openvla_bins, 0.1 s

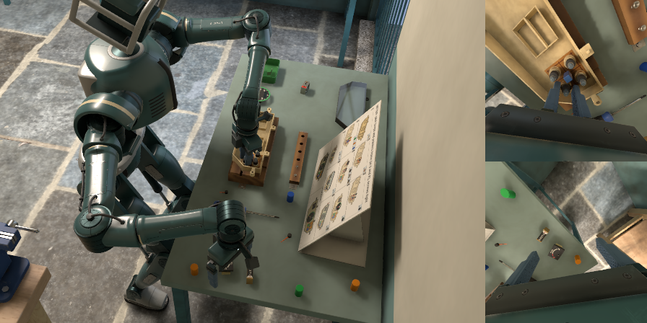R -30 261 1268, -3 67 74, -66 54 -51, 110. L 10 -10 1628, -3 68 74, 47 66 -59, 22. Base. Camera 1256, 3 -68 -74

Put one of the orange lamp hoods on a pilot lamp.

124 128 131 128 134 135 162 128 126 125 128 128 128 52 128 128 128
